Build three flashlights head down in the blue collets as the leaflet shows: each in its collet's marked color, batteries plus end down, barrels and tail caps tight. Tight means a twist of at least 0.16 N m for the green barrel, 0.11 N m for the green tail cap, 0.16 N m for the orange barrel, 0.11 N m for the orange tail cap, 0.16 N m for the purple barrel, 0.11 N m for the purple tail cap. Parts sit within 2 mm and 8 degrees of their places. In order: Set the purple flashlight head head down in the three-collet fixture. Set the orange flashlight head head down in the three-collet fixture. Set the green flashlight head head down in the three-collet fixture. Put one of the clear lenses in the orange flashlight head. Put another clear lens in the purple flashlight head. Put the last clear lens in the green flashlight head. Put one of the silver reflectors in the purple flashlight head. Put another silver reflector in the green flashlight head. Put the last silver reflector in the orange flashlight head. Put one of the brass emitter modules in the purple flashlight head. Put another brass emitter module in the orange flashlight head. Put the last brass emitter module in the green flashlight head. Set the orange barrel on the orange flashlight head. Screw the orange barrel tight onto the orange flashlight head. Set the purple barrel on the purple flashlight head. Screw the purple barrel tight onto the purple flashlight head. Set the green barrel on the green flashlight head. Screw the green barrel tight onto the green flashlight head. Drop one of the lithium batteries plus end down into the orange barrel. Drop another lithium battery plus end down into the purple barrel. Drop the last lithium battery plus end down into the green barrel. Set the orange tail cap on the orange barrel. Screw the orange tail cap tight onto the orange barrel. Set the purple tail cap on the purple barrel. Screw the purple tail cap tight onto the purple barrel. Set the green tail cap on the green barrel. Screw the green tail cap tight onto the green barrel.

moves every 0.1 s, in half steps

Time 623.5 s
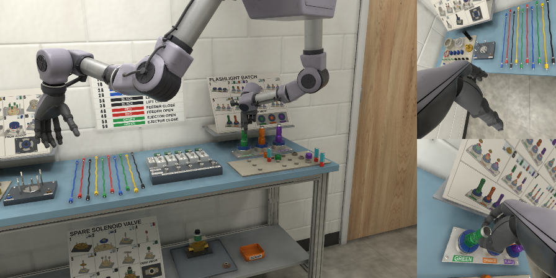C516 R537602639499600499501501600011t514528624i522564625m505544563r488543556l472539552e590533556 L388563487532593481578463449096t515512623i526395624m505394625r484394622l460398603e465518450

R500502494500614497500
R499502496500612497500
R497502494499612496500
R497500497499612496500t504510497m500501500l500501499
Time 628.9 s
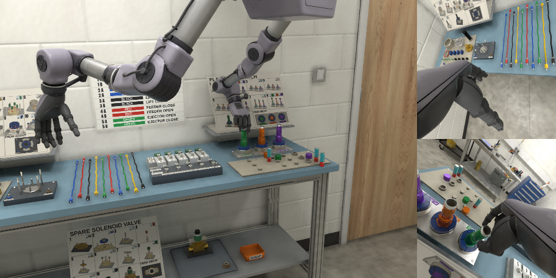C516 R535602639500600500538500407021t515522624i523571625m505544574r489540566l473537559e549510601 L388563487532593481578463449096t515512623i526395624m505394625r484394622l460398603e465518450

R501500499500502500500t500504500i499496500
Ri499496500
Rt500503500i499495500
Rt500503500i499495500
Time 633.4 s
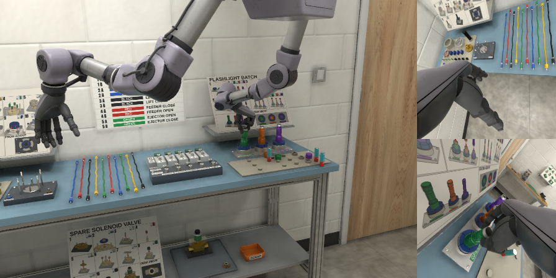C516 R537602638500600500591500541009t511529624i522561625m505545563r488543556l472541551e563530567 L388563487532593481578463449096t515512623i526395624m505394625r484394622l460398603e465518450

R499500499500540500500
R497500500500540500500
R497500500500538500500
R497500500497538500500
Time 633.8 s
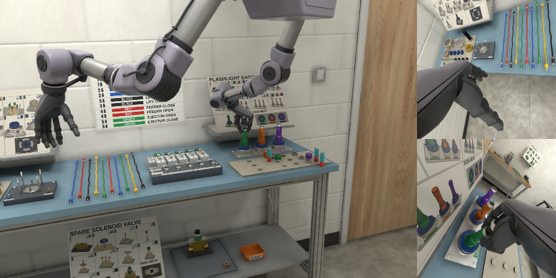C516 R537602638500600501599500514009t512529624i522562625m505545563r488543556l472541551e558527573 L388563487532593481578463449096t515512623i526395624m505394625r484394622l460398603e465518450

R499500499497538500500
R497500500500540500500t512535484i498467482
R496500498500540500500
R496500498500534500500
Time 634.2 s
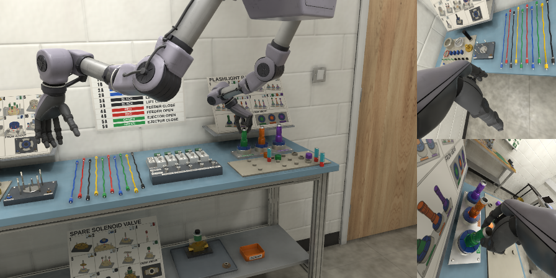C516 R536602638500600501599500487008t511530623i522562625m505545563r488543556l472541551e553524579 L388563487532593481578463449096t515512623i526395624m505394625r484394622l460398603e465518450

R500500500500486500500
hold
hold
hold
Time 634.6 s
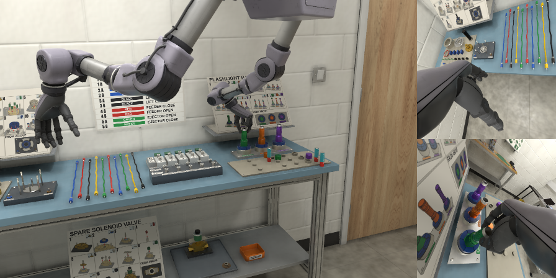C516 R536602638501600501600499493009t513529624i522562625m505545563r488543556l472541551e554525578 L388563487532593481578463449096t515512623i526395624m505394625r484394622l460398603e465518450

hold
hold
Rt507520493i498480492
Rt501502500i500498500
Rt500499500i500501500
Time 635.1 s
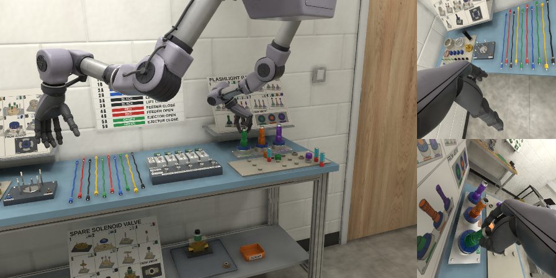C516 R536602638501600501600500493011t513528624i522563626m505545563r488543556l472541551e554525578 L388563487532593481578463449096t515512623i526395624m505394625r484394622l460398603e465518450

hold
R501502499500498500500t500500499i500500499
Ri500501500
R500500500500500500500t501496500i501504500
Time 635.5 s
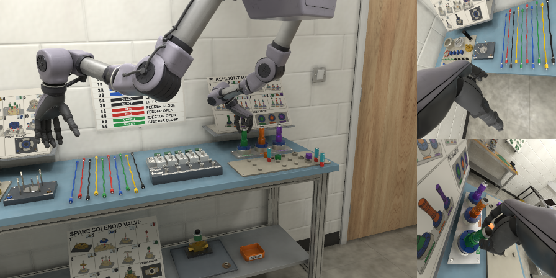C516 R536602638501600501600499494013t512526623i522564625m505545563r488543556l472541551e555525577 L388563487532593481578463449096t515512623i526395624m505394625r484394622l460398603e465518450

R499500501500498500500t502493500i501508500m500499505r500498504l500498504
R499498501500486500500t502494501m500498507r500497506l501497505
R500500500499470501500t501498500i500503500m500498507r500497507l501498506
R503500500499460501500t501501500m500500506r500499506l500499505
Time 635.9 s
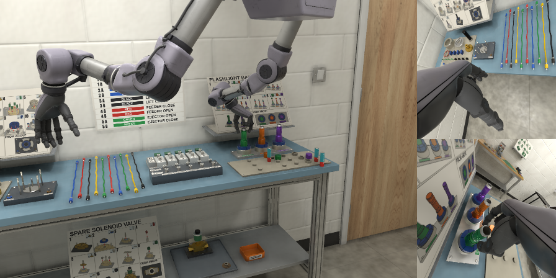C516 R536602638500600500600500508022t514521624i523572625m505542570r489540563l473538557e556526576 L388563487532593481578463449096t515512623i526395624m505394625r484394622l460398603e465518450

R501500501500460500500t501501500m500501504
R501500501500476500500m500501503r500500502
R500500500r500500501
hold
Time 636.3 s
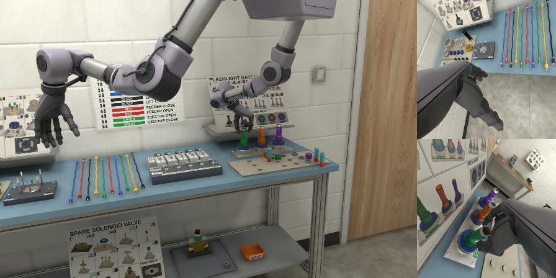C516 R536602638500600499597500522021t515521624i523571625m505543574r489540566l473538559e559528572 L388563487532593481578463449096t515512623i526395624m505394625r484394622l460398603e465518450

hold
R499500501
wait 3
Rt500501500i500499500
Rt500504500i500496500
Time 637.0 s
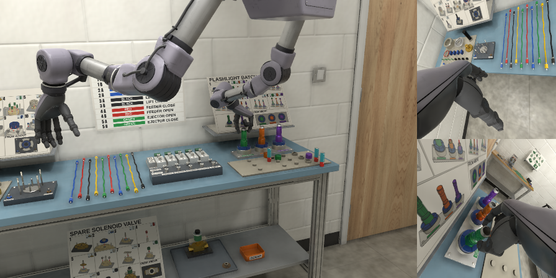C516 R536602638500600500598500522021t515521624i523571625m505543574r489540566l473538559e559528572 L388563487532593481578463449096t515512623i526395624m505394625r484394622l460398603e465518450

hold
Rt500504500i500496500
Rt500503500i500496500
Rt500503500i500496500
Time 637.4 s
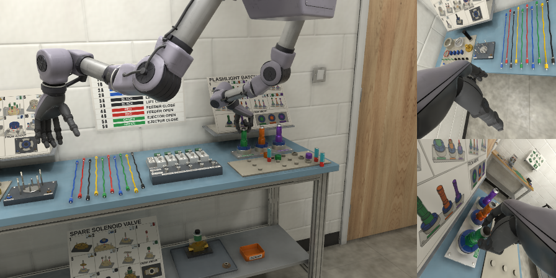C516 R536602638500600500598500522014t515526624i522566625m505543574r489540566l473538559e559528572 L388563487532593481578463449096t515512623i526395624m505394625r484394622l460398603e465518450

Rt500503500i500496500
R500500500500502500500t500499500i500499500
R499500499500506500500t501512497i499487496m500500499r500500499l500500499
R499500499500512500500t502526491i498475489m500500497r500500497l500500498
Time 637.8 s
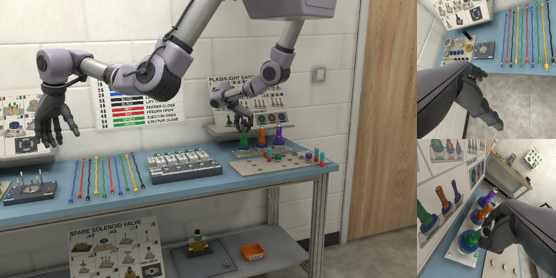C516 R536602638500600500598500519011t515528624i522563625m505543573r489540565l473538558e559528572 L388563487532593481578463449096t515512623i526395624m505394625r484394622l460398603e465518450

R499500499500514500500t504535485i497468483l500500497
R499500501500516500500m500500497r500500497
R499498501500516500500t507534486i497468484m500500497r500500497l500500498
R499498501500518500500m500500497l500500498
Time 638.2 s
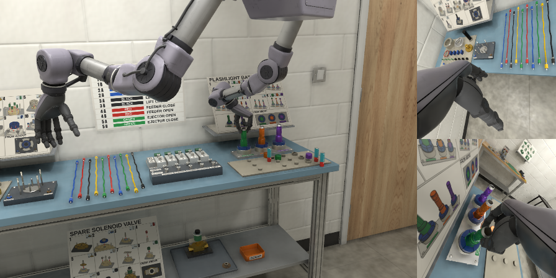C516 R536602638500600500600500508008t511530623i522562625m505544569r489540561l473538555e556527575 L388563487532593481578463449096t515512623i526395624m505394625r484394622l460398603e465518450

R500500500500516500500t509533486m500500497r500500497l500500498
R500500500500516500500
R499500499500516500500t511534485m500500497r500501497l500501498
R499500499500518500500
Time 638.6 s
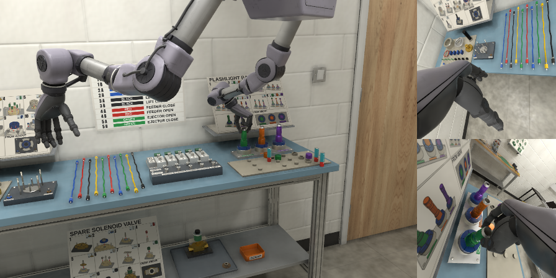C516 R536602638500600500600500496008t510530623i522562625m505544566r488541558l473538553e555525577 L388563487532593481578463449096t515512623i526395624m505394625r484394622l460398603e465518450

R497500500499518501500i497468483m500500497l500501498
R497500500499516501500t512533486m500501498r500501499
R499498499500516500500
R499498499500516500500t513533485m500501499r500501499l500501499
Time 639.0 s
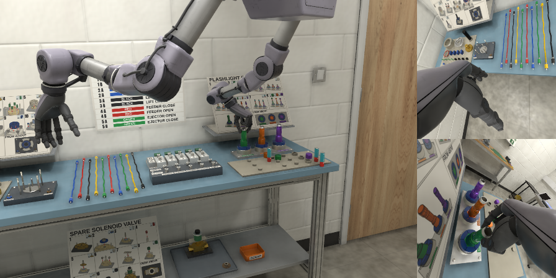C516 R536602638500600500599500485008t509530623i522562625m505545563r488542556l473539551e553524580 L388563487532593481578463449096t515512623i526395624m505394625r484394622l460398603e465518450

R500500500500500500500
hold
Rt514533486r500501500l500501500
hold
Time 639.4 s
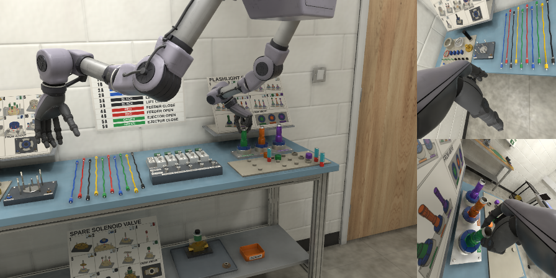C516 R536602639500600500599500486009t510530623i522562625m505545563r488543556l472540551e553524580 L388563487532593481578463449096t515512623i526395624m505394625r484394622l460398603e465518450

hold
R499500499500502500500t514534485
R499500499500510500500
R499500499500518500500
R499500499500516500500
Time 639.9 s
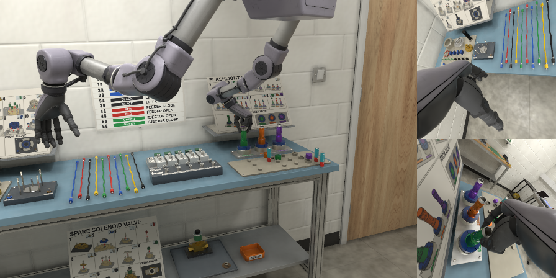C516 R536602639500600501598500481009t512530623i522562625m505545563r488543556l472540551e552523581 L388563487532593481578463449096t515512623i526395624m505394625r484394622l460398603e465518450

hold
hold
Rt511526490i498475488
R499500499499500501500t504509498i499491497
Rt500499500i500501500
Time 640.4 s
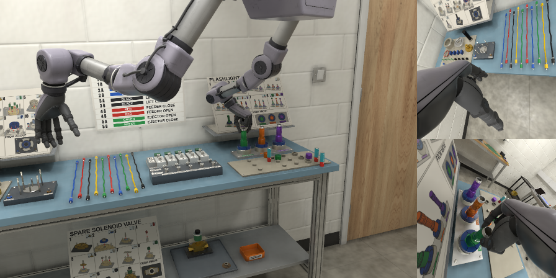C516 R536602639500600500598500478010t511529624i522563625m505545563r488543556l472540551e552522582 L388563487532593481578463449096t515512623i526395624m505394625r484394622l460398603e465518450

R501500499500502500500
Rt501499500
R500500500500502500500i500500499
R500500500t501498500i500502500
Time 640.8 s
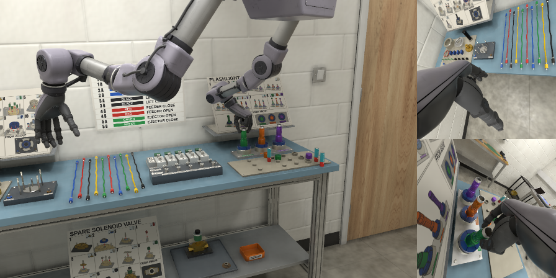C516 R536602638500600500597500478013t511527624i522564625m505545563r488543556l472540551e552522582 L388563487532593481578463449096t515512623i526395624m505394625r484394622l460398603e465518450

R500498500t502493500i501507500m500499503r500499503l500499502
R500486500t503491500i501511500m500499506r500498506l501498505
R501472499t502494500i501508500m500500506r500497507l501498506
R507456493500498500500i500502501m500500506r500498506l500499505
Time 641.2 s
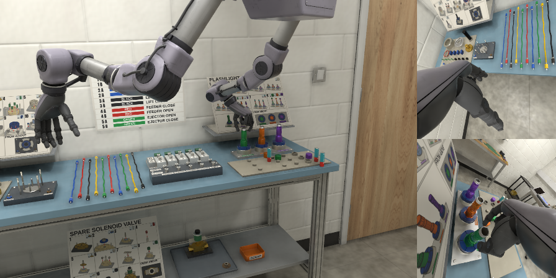C516 R536599638500600500597500477025t514519624i523574625m505544568r489541562l473538556e553523581 L388563487532593481578463449096t515512623i526395624m505394625r484394622l460398603e465518450

R518450478500496500500t501500501m500500505l500499503
R536464453500490500500i500499500m500499504r500500502l500500502
R555486430499484499500
R565504417499480499500m500500501r500500501l500500501
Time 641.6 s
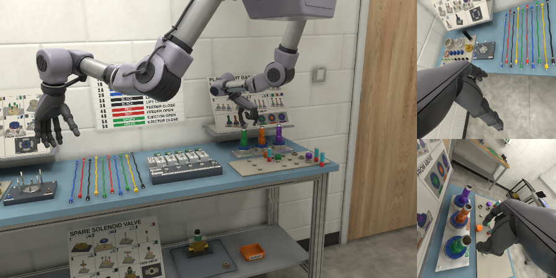C516 R542592630500600500599500484025t515519625i523574625m505543574r489540565l473538559e565530570 L388563487532593481578463449096t515512623i526395624m505394625r484394622l460398603e465518450

R565510415500480500500
R561526419500482500500
R555544427500484500500
R549562435497486500500
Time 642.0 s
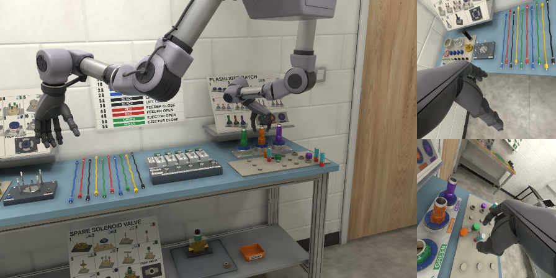C516 R555596614500600501600500497025t515519625i523574625m505543574r489540566l473538559e579534553 L388563487532593481578463449096t515512623i526395624m505394625r484394622l460398603e465518450

R541568448499488499500
R527556467500492500500
R512538483
R502518496
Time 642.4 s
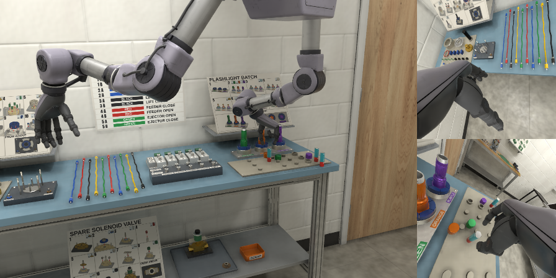C516 R561607606500600500600500503025t515519625i523574625m505544574r489540566l473538559e583534546 L388563487532593481578463449096t515512623i526395624m505394625r484394622l460398603e465518450

hold
R500500500
hold
R501502501500498500500t500503499i500499500
R501510501t500506499i500496500
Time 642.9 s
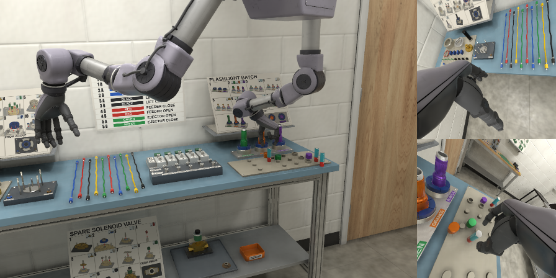C516 R561609606500600500600500503024t515520625i523574625m505544574r489540566l473538559e583534546 L388563487532593481578463449096t515512623i526395624m505394625r484394622l460398603e465518450

R504520502t500505500
R504526502i500496500
R501524501t500503500i500496500
R500516500t500504500i500496500
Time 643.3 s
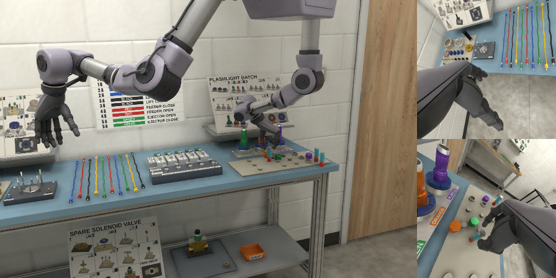C516 R562613606500600500600500504017t515525624i522569625m505544574r489540566l473538559e582534547 L388563487532593481578463449096t515512623i526395624m505394625r484394622l460398603e465518450

Rt500504500i500496500
Rt500504500i500496500
Rt500504500i500496500
Rt500504500i500496500
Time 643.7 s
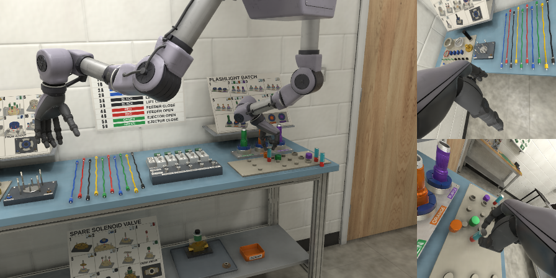C516 R561614606500600500600500504008t515530624i522563625m505544574r489540566l473538559e582534547 L388563487532593481578463449096t515512623i526395624m505394625r484394622l460398603e465518450

Rt500504500i500496500
Rt500499500
R501498501t501504499i500496499
R500488506500498500500t501508497i500493497m500500497r500500497l500500498
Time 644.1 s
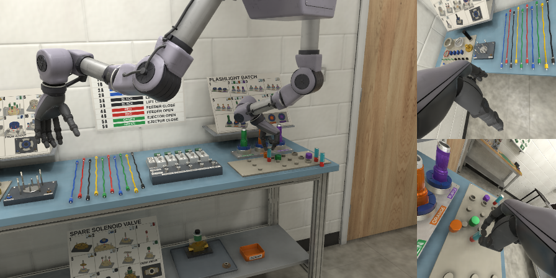C516 R561614606500600500600500504007t515531625i522561626m505544574r489540566l473538559e582534547 L388563487532593481578463449096t515512623i526395624m505394625r484394622l460398603e465518450

R498476515500494500500t501511497i499492497
R497460538500486500500i499491497m500500497r500500497l500500497
R496446561500476500500m500500497r500500497
R496432572500472500500m500500497l500500498
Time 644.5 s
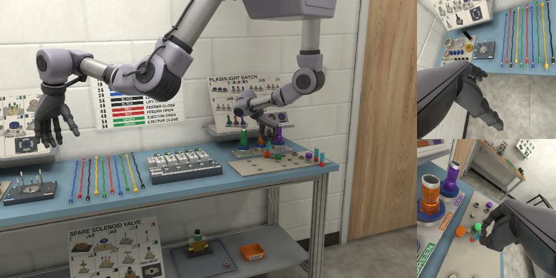C516 R561606614500600500599500513004t514533624i522561625m505544570r489540562l473538556e584534550 L388563487532593481578463449096t515512623i526395624m505394625r484394622l460398603e465518450

R496424569500474500500m500500497r500500497l500500498
R496418564501476499500
R495412562501478499500m500500497r500501497l500501498
R496418561500478500500
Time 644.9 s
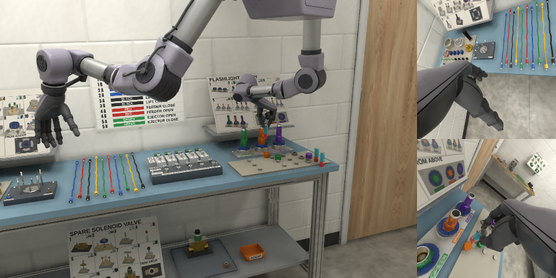C516 R560590627500600500595500530004t514533624i522560625m505544567r489540559l473538554e588533557 L388563487532593481578463449096t515512623i526395624m505394625r484394622l460398603e465518450

R496424566500476500500m500500497r500501498l500501498
R496450572500472500500
R495476573500470500500
R497500558500478500500t502509498m500501499r500501499l500501499
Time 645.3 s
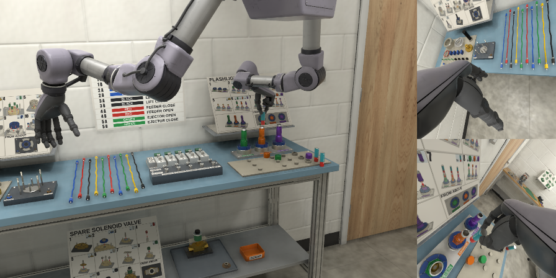C516 R559579641500600500588500548004t514533624i522560625m505544564r488541557l473539552e590532567 L388563487532593481578463449096t515512623i526395624m505394625r484394622l460398603e465518450

R497512535500488500500
R498512513501494501500
hold
hold
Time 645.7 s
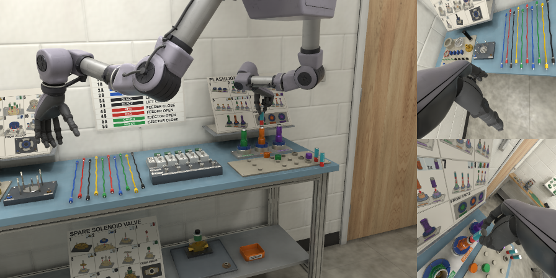C516 R559580646500600500584500554005t514533624i522561625m505545563r488542556l472540551e591531570 L388563487532593481578463449096t515512623i526395624m505394625r484394622l460398603e465518450

hold
R499504499503500497500
R500508497
R500508497503500497500
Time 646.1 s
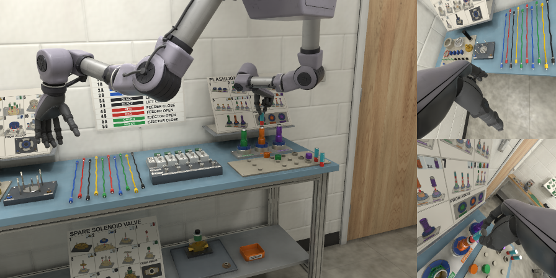C516 R559581645501600501584499554005t514533624i522561625m505545563r488542556l472540551e590531569 L388563487532593481578463449096t515512623i526395624m505394625r484394622l460398603e465518450

R500506500
R500510500
R500514500
R500512500
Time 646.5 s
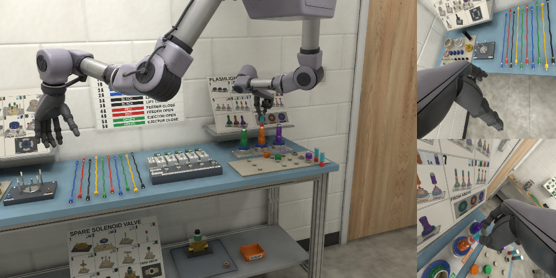C516 R559583646501600502584498553005t514533624i522561625m505545563r488542556l472540551e589531568 L388563487532593481578463449096t515512623i526395624m505394625r484394622l460398603e465518450

R500504500
hold
hold
R500514500
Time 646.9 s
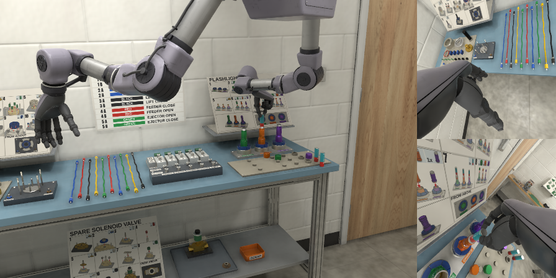C516 R559584646501600502584498553005t514533624i522561625m505545563r488542556l472540551e589531568 L388563487532593481578463449096t515512623i526395624m505394625r484394622l460398603e465518450

R500528500499500501500
R500540500
R500544500500500503500
R500544500
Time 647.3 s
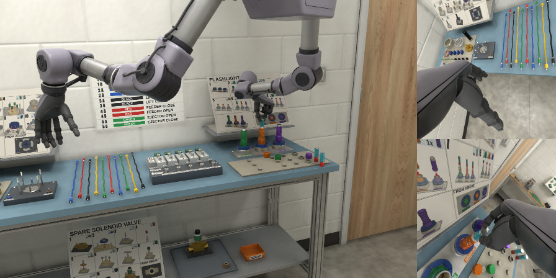C516 R559590646501600501584499553005t514533624i522561625m505545563r488542556l472540551e588532568 L388563487532593481578463449096t515512623i526395624m505394625r484394622l460398603e465518450

R500536500
R500518500t503509498i499490497r500501500
hold
R500500500499500501500
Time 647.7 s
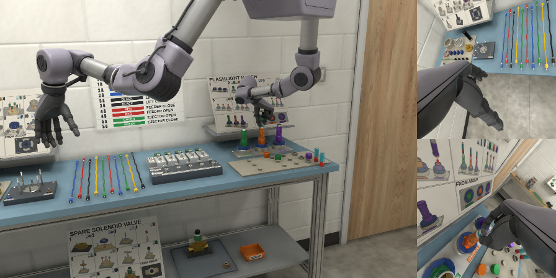C516 R559596646500600501584499554005t515533624i522560625m505545563r488543556l472540551e587532568 L388563487532593481578463449096t515512623i526395624m505394625r484394622l460398603e465518450

R500500500
hold
Rt501507498i499493498
Rt501502499i500498499
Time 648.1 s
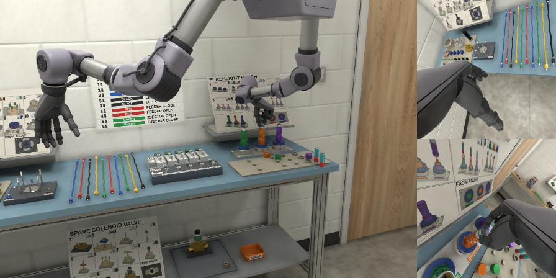C516 R559596646500600501584500554005t515533624i522561626m505545563r488543556l472540551e587532568 L388563487532593481578463449096t515512623i526395624m505394625r484394622l460398603e465518450

Rt500499500i500501500
hold
Rt500499500
Rt500499500i500501500
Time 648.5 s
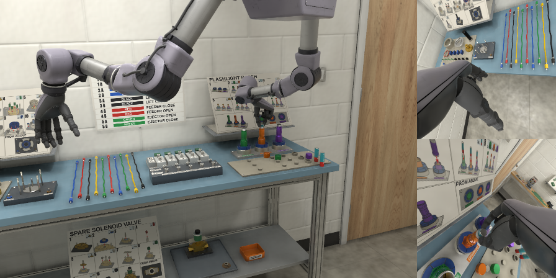C516 R559596646500600501584500553008t515531625i522562626m505545563r488543556l472540551e587532568 L388563487532593481578463449096t515512623i526395624m505394625r484394622l460398603e465518450

Rt500497500i500503500
Rt500494500i501507500m500499503r500499503l500499502
R501498499t500491500i501510500m500499507r500499505l500499504
R506490495500504500500t500491500i501508500m500498507r500499505l501498505
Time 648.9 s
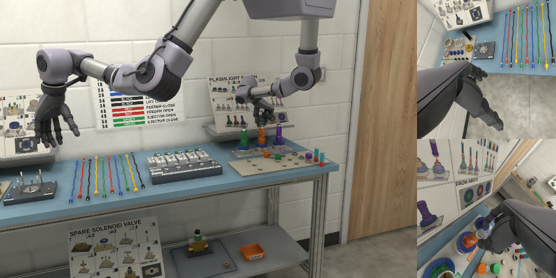C516 R559595645499600501585500553019t515523625i523571626m505543568r488542560l473539554e587532568 L388563487532593481578463449096t515512623i526395624m505394625r484394622l460398603e465518450

R516484488500506500500m500500506r500499505l500499505
R541494467500514500500m500500504r500499504l500499504
R566510447499524499500m500501503r500499504
R579522435499530499500
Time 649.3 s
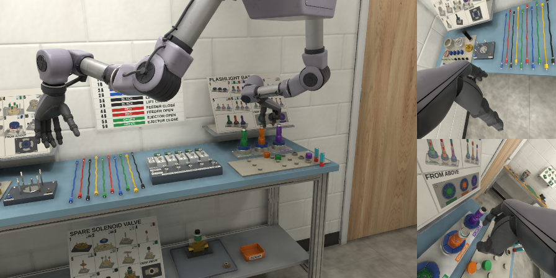C516 R569595638500600501591500542024t515519625i523573626m505543573r489541565l473537559e594532565 L388563487532593481578463449096t515512623i526395624m505394625r484394622l460398603e465518450

R582522435500532500500
R584522432500532500500
R584522432499532499500
R585522429499532499500
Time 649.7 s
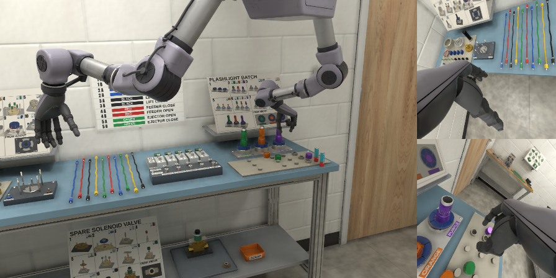C516 R586600624500600501598500521025t515519625i523573626m505544574r489541566l473537559e608529557 L388563487532593481578463449096t515512623i526395624m505394625r484394622l460398603e465518450

R582520432500530500500
R584520432500530500500
R586522431497532500500
R580522433497532500500
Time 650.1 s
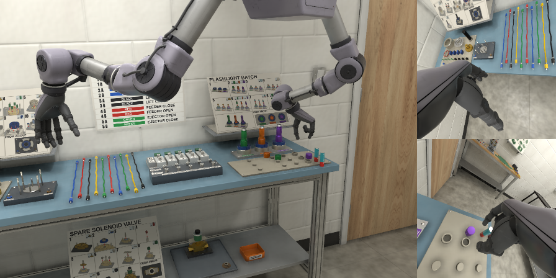C516 R603604610500600500600500499025t515519625i523573626m505544574r489541566l473537559e621524552 L388563487532593481578463449096t515512623i526395624m505394625r484394622l460398603e465518450

R574520439499528499500
R554520455500520500500
R529520476499512501500
R510514493
